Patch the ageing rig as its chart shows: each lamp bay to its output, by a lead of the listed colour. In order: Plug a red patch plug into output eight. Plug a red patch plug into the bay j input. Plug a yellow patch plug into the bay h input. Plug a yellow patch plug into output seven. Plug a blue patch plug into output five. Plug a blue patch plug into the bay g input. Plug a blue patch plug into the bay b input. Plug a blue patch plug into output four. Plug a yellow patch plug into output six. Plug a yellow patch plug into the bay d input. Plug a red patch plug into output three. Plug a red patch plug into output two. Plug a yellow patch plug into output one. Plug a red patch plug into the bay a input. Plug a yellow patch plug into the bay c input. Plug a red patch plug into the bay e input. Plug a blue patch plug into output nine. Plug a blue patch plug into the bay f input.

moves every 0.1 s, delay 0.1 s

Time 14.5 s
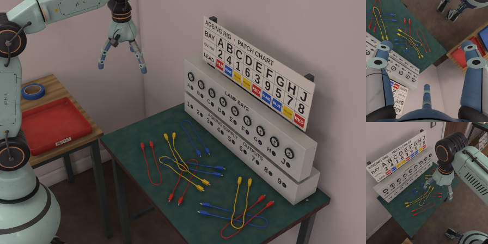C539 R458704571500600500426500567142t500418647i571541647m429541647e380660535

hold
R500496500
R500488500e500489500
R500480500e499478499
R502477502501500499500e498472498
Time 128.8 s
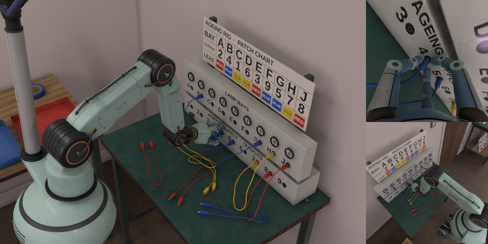C539 R540824620571544555570455445021t500481647i515509646m484510646e481711572

hold
hold
R501503500500503500500
R501507501500506500500t500505500i497498500m504498500
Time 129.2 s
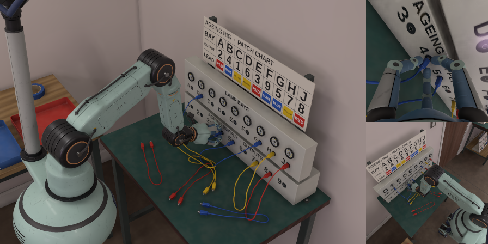C539 R540824620572544554570455444021t500481647i516509646m484510646e481711572

R500506501500505500500
Rt500505500i496498500m504498500
Rt500501500i496498500m504497500
Rm500499500
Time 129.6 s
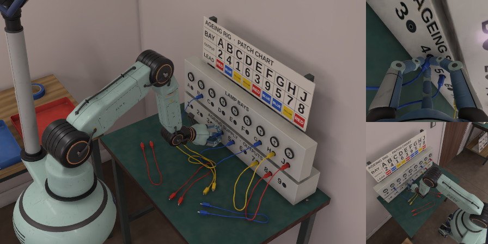C539 R540826620575544550567455440014t500485647i512507646m487508647e480713574

Rt500500499i496498500
Rt500506498i496498498m506496497
Rt500512494i490494493m514492492
Rt500514493i487493491m517490490
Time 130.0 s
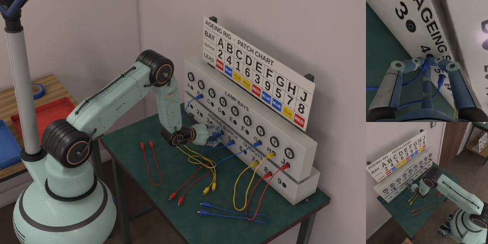C539 R540826620575544550566455440011t500486647i510506646m487508647e480713574

Rt500512494m515490491
hold
Rt500513494i486491491m516489490
Rt500514493i484490490m518488488
Rt500516492i482489488m520487487
hold
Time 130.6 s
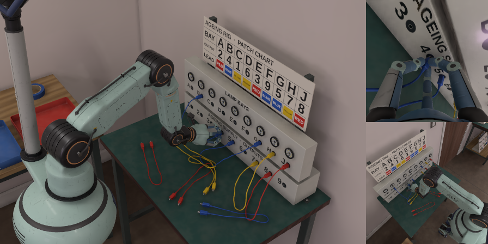C539 R540825620575544550566455440009t500487646i510506645m489508646e480713574

R500501500500501500500t500518490i479488485m522485484
R500500501500504500500t500521487i476485481m526482479
R499499502500506500500t500522487i475485480m527482479
R500499503m527482478
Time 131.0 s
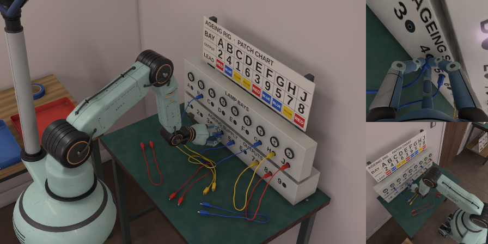C539 R540825620576543548565455439008t500488646i509505645m489508646e479713575

R502500502
R504501502
R505501503
R505501504
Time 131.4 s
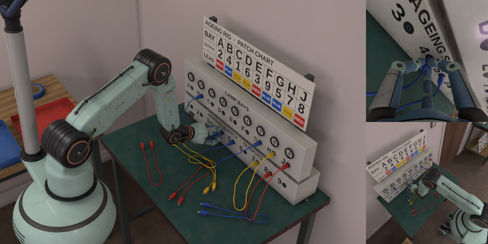C539 R540825620578543546563455436007t500488646i508505645m490508646e478713576

R506501504
R507501504i477486482m526481478
R507501505
R507502505
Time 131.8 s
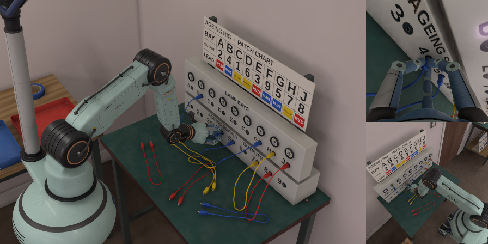C539 R540825621578543546563455436007t500488646i507505644m490508646e478713576

R507502505i479487483
R506502504
hold
R502502501
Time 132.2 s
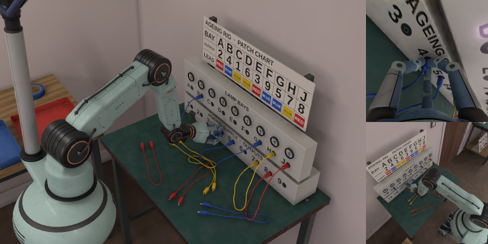C539 R541825621578543546563455436006t500488646i507505644m489507646e478713576

R498501499
R499501499m526480478
R501501501
hold
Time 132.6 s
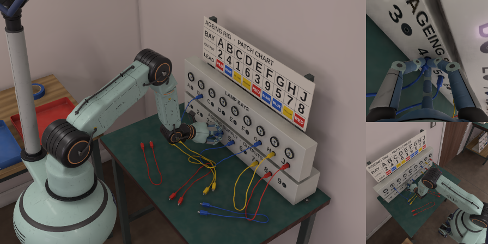C539 R541825621578543546563455436006t500488646i507505644m490508646e478713576

hold
Rt500512494i489493493m514488491
Rt500501500i499500500m501500500
Rt500498500i502501500m498501500
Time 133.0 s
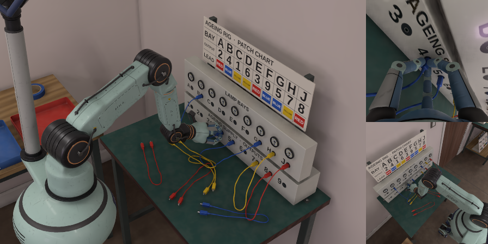C539 R541825621578543546563455436007t500487646i507505644m489508646e478713576

Rt500496500i504502500m497502500
Rt500496499m497501499
hold
Rt500499500
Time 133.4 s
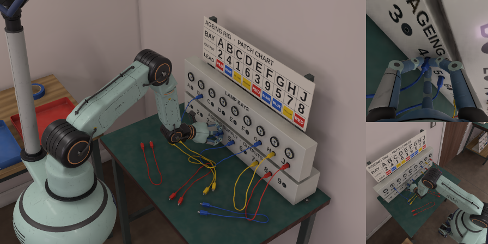C539 R541825621578543546563455436015t500483646i511507644m486510646e478713576

Rt500499500i503502501m499500500
R500500499t500499501i504502502
R498500498i504502502m499499501
Ri503501501
hold
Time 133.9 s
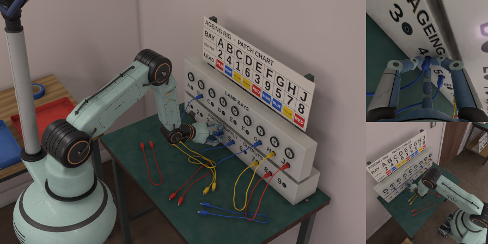C539 R541825621578543546563455436020t500481647i515509646m484510647e478713576

hold
R489495492t500498500i502501501m498501500
R479490485499499500500
R478488485499493502500i502501500
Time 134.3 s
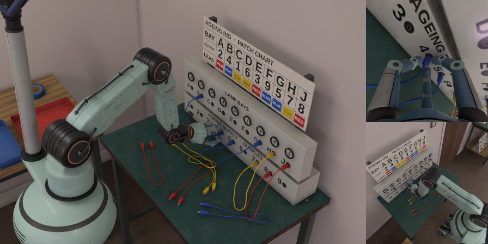C539 R538824619577544546563455437023t500480647i516510647m483510647e478712576

R482490488498486505500
R482492488497480506500
R479493487497475506500
R475494488497471506500
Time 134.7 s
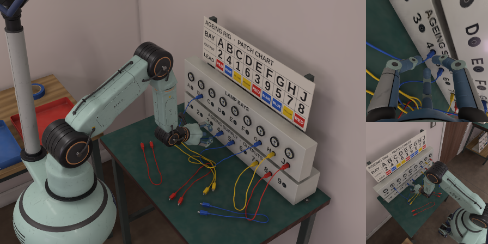C539 R528820614562550560578458455025t500480647i518510646m482511647e479702569

R473495489497469506500
R473497491497468504500
R474499494496467502500
R476502497495467500500
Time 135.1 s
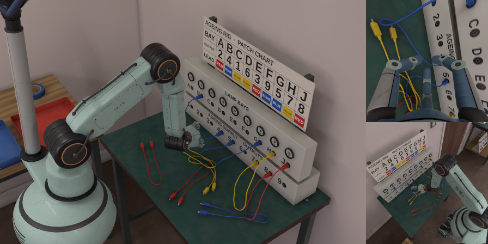C539 R515818610527556578592462496025t500479647i518510646m482511647e485696556

R477503498495467498500
R480505500494469496500
R482507502494469494500
R485508505494469492500
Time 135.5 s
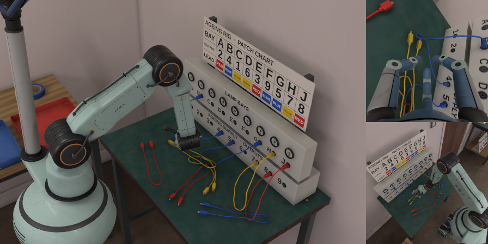C539 R504819610492562578582460541025t500479647i518510646m482511647e488696551

R487509506494470491500
R489509507494473491500
R491510508494476491500
R492512510496481493500
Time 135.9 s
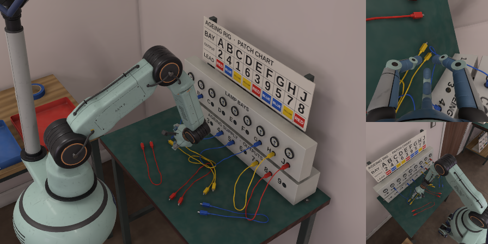C539 R498824612470571563551456574025t500479647i518510646m482511647e487698554

R493513511497487495500
R496509507498492497500
hold
hold
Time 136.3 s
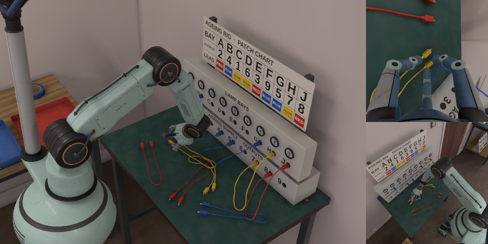C539 R496828615464576555534456583025t500479647i518510646m482511647e486702560

hold
R494510507
R488519513
R488519514
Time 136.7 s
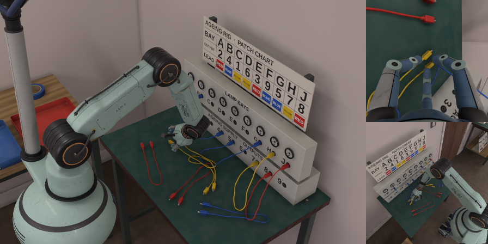C539 R494831617464576555534456583025t500479647i518510646m482511647e486703561

R491514512
R494511509
R497508505
R499508503
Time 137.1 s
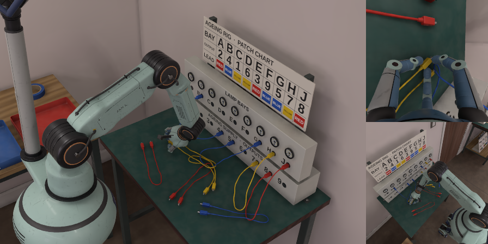C539 R491836621464576555534456583022t500483645i518510646m484511646e485708566

R499508503t500501502i496498500m503497500
hold
R500507504t500501502i496498500m502496500
Rt500495502i496498500m496499501
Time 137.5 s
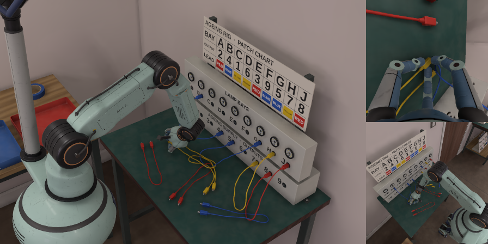C539 R491837621465576555534456583015t500487645i515509647m488510646e485709566

Ri496498500
Ri496497500
Ri496497500
Rt500496502i496497500
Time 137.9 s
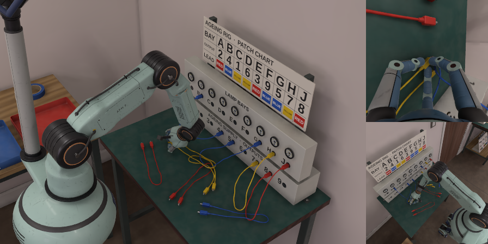C539 R491837621465576555534456583012t500486645i511506647m488510646e485709566

Rt500498501i497498498m500497499
Rt500502500i493496496m505495498
Rm505495498
Ri493496496
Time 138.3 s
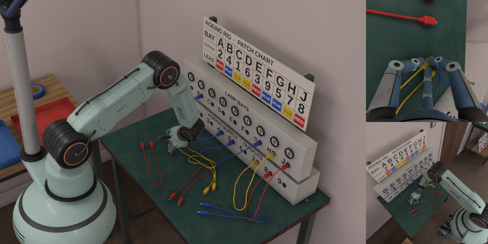C539 R491837621465576555534456583011t500486645i510506647m489509645e485709566

hold
hold
hold
R499503502t500502499i492496495m504495497
R499500502t500503499i490495494m505494496
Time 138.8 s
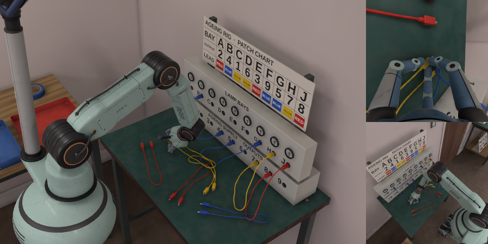C539 R491837621465576555534456583010t500487645i510506647m489509646e485709566

R499496500m507493496
R498491496t500505498i493496497m508494496
R498486493t500505498i500500501m506495496
R498485492t500504498i504502503m504496497
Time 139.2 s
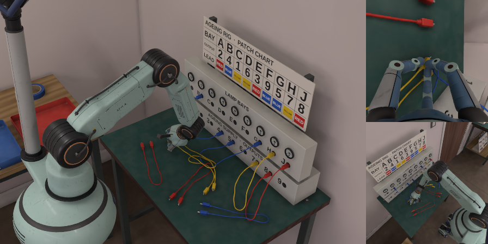C539 R490834621465576555534456583005t500486645i504502643m489508645e485707565

R500490495m504495497
R500497498i503501501m503494497
Ri500499499
Rt500501500i498499499m500496499
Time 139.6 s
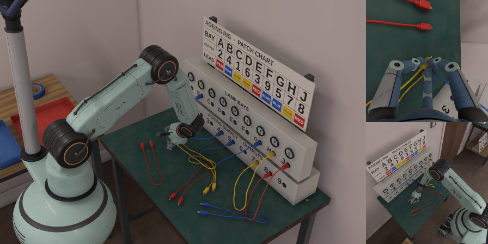C539 R490830619465576555534456583008t500486645i507504645m490508645e484703563

Rt500501499
Rm501497499
Rt500503499m502497499
R500494497500501500500t500506497i496498497m506495497
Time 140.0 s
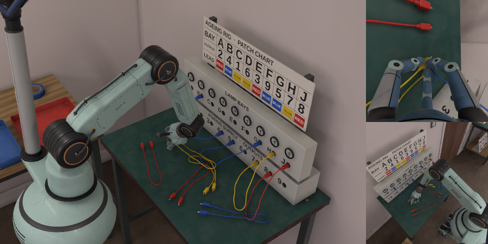C539 R490830619465576555534456583008t500484645i506503644m488508645e484703563

R499484492500504501500t500508497i494497496m507494496
R501479488501509503500i495497497
R505480486502516505500t500509496i495497497m509493494
R512482485502522506500t500510495i494496497m512491493
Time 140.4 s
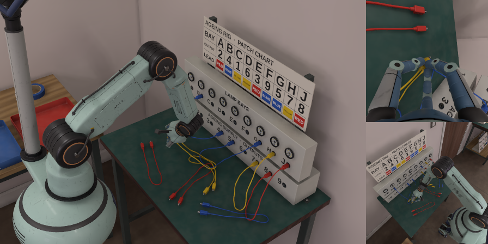C539 R490824615468574559544456579004t500486645i503501642m489508645e483697560

R519483483502525505500t500511494i493496496m513490492
R525483480502528505500i494496496
R529484479503529504500
R533485479503529503500t499512494i493495495m513489491
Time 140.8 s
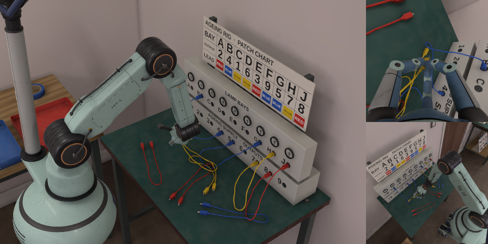C539 R500816608489570570574459553003t500487645i502501642m490508645e483689552

R537487479503530502500t499513493i491494494m516488489
R540489478503530501500t499515492i489493492m518487488
R542491478503530500500t499516491i489493491m519486486
R545493479504530499500t499516491
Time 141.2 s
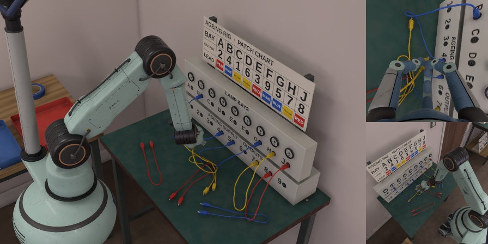C539 R518810598519567572590460513002t500487645i502501642m490508645e482684545

R547496480504530499500t499516491i490493492
R546499482504530499500
R545503485503529499500
R539509490503526499500
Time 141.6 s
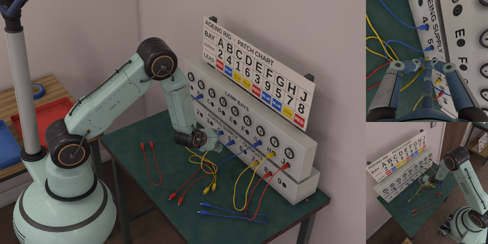C539 R539809589550563560586460470002t500487645i501500642m490508645e484685543

R532515495503523499500
R525520499502516499500
R520525503501507499500t499516490i491494493
R517525505t500515493i486493490m519487487
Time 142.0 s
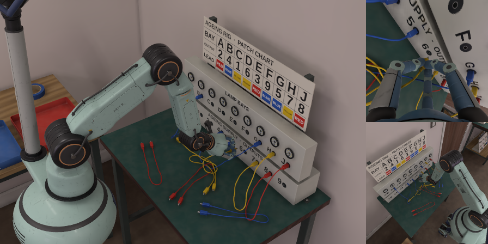C539 R553816586565561545574461446002t500487645i501500642m490508645e487692547

R514521504
R508514503t500512494i489494492m516488489
R503507501t500511495i491495494m515489491
Rt500510495i492495495m513489492
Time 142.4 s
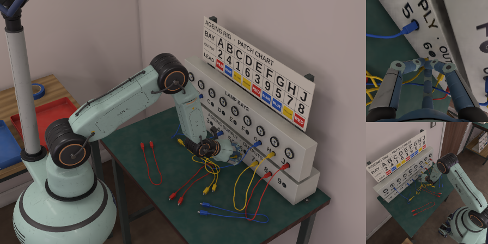C539 R558823587566560545574460445002t500487645i501500642m490509645e492702549

hold
Rm514489491
R499500500501500498500
R499500500504500494500
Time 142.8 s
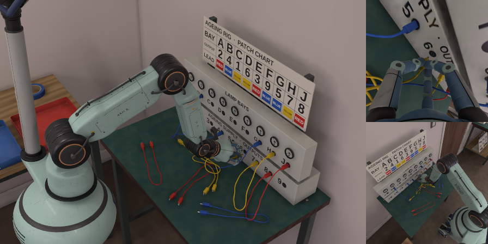C539 R558824587566560545573460445002t500487646i501500642m490509646e492702549

R500500501506500492500
R500500501506500491500t500512494i490495493m515488490
R500500500505500492500t500511495i491495494m514489491
Rt500513493i489494492m516488489
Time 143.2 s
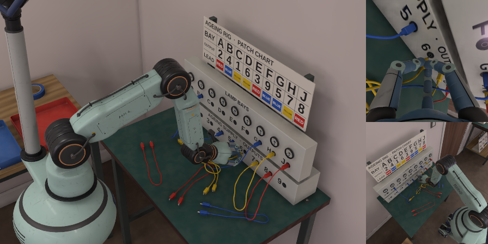C539 R558823587573548549569456442002t500487646i501500642m490509646e494707550

Rt500511494i491495494m514489491
hold
hold
R502500501
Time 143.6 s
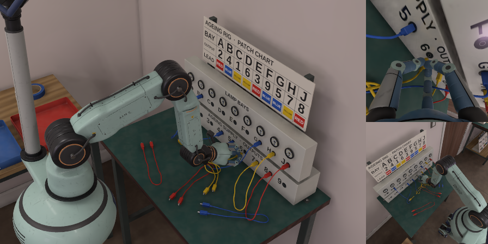C539 R558823587573546550568455441002t500487646i501500643m490509646e495709550

R504499502
R504499503
R503500503
R503501502
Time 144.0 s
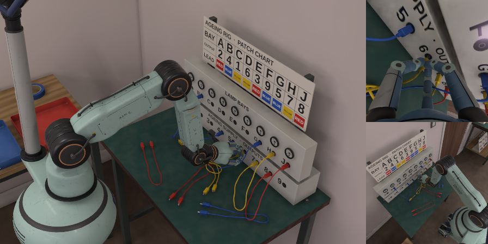C539 R559823588574546550568455441002t500487646i501500643m490509646e495709550

R503501502
R504501503t500512494i491495494m515488490
R504500503t500514493i489494492m517487488
R504501503t500515492i488494491m518486487
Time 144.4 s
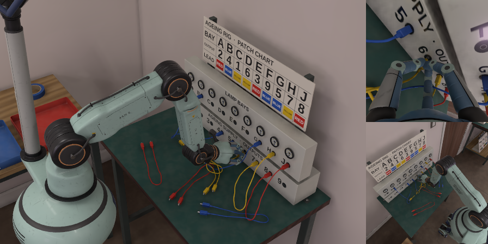C539 R560823589574546550568455441001t500489645i498498641m492509645e495709550

R503501503t500514492i488494490m518486486
hold
Rt500501502i505503506m499495502
R499500499
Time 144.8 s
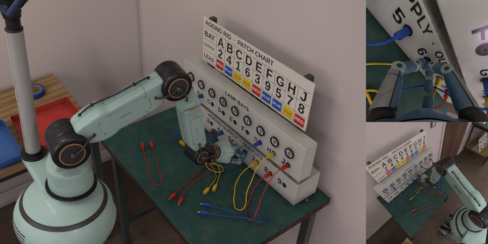C539 R561823590574546550568455441001t500489645i497498640m495510645e495710550

R499499498t500503501i504502506m500494501
Rt500507499i503501504m504492499
Rt500508499
Rt500509498m507492498
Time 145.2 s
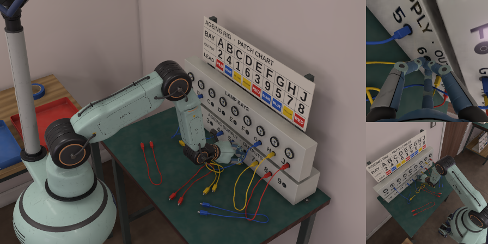C539 R561823589573546550568455441002t500488649i497499645m492509649e495709550

Rt500511498m508491498
Rt500509496i501500500m506492496
Rt500516492i492495494m516486489
Rt500523487i484490487m525481481
Rt500526485i480488483m529478477
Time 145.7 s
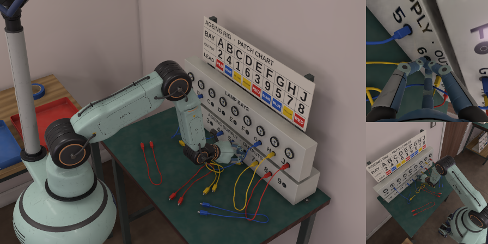C539 R561823589573546550568455441000t500490650i498500645m492509650e495709550

Ri481488483
Rt500525485i482488484m526477477
Ri487489487m520477480
Ri500497500m511483487
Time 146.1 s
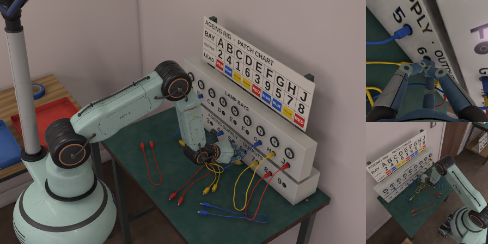C539 R561823589573546550568455441006t500498646i481492632m508506643e495709550

Rt500516490m507485491
hold
hold
Rm505488493
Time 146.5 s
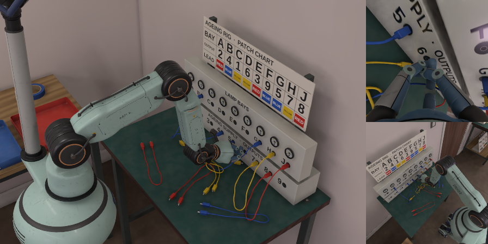C539 R561823589573546550568455441013t500503644i479487630m515503637e495709550

Rt500509494i506504505m502490496
Rt500496499i519512512m489497503
Rt500484503i532519516m475506508
Rt500480503i530519515m470508509
Rt500485502i530519515
Ri522513510m488500502
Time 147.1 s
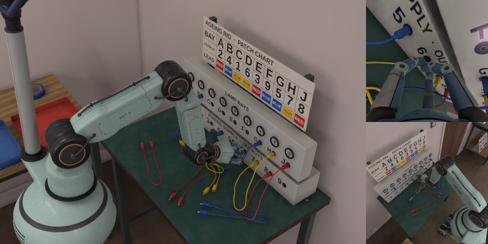C539 R561823589573546550568455441003t500485647i500500640m491511645e495709550

Rt500495502
Rt500499499
hold
hold
R499500499
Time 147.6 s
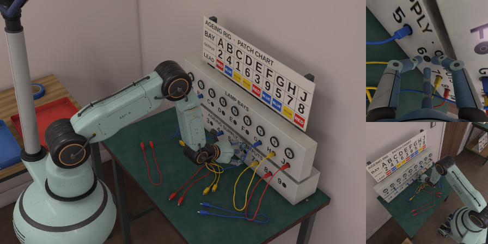C539 R561823589573546550568455441021t500481647i516510647m484510646e495709550

R498500499
R498500499m499500500
hold
hold
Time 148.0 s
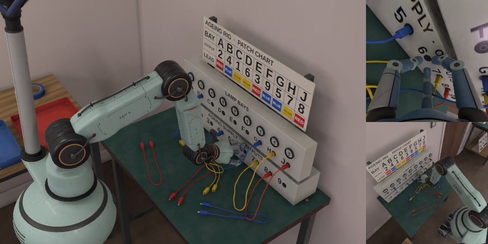C539 R560823589573546550568455441021t500481646i516510647m484510646e495709550

R500499499
R494497496
R488494492
R486493490
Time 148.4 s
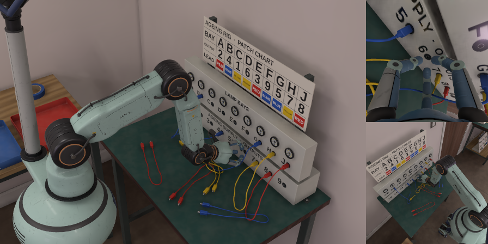C539 R558822588573546550568455441022t500481646i516510647m483510646e494708550

R487493491
R492496495
hold
hold
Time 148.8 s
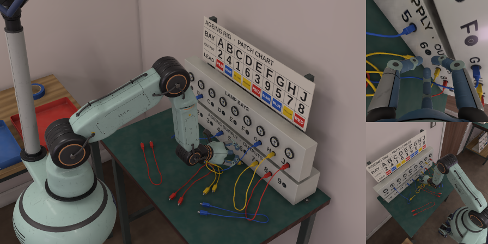C539 R554820585573546550568456441022t500481646i516510647m483510646e493705549

hold
R493486495498503501500t500498500i501501500m499501500
R485472492496507502500
R480464494494511503500
R480465499494513504500i501500500
